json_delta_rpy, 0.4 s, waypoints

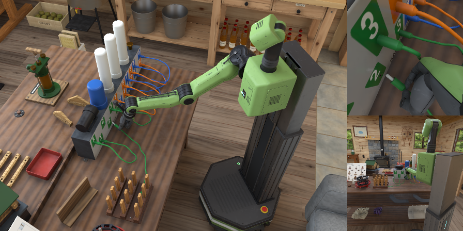R 684 -294 826, 61 29 -74, -45 -64 -62, 0, tips 16 37 106, 19 54 108, 7 45 63, -11 44 56. Base. Camera 801 911 2345, -22 -61 -76, -94 34 0

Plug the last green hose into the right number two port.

{"arm": {"position": {"x": 14.0, "y": -2.5, "z": -8.5}, "rotation": {"roll": 0.3, "pitch": 0.0, "yaw": 0.2}, "thumb": {"thumb_x": 2.2, "thumb_y": 7.4, "thumb_z": -3.3}, "index": {"index_x": 1.4, "index_y": -7.4, "index_z": -4.4}, "middle": {"middle_x": 0.0, "middle_y": -0.6, "middle_z": 0.6}, "ring": {"ring_x": 0.0, "ring_y": 0.1, "ring_z": 0.0}}}
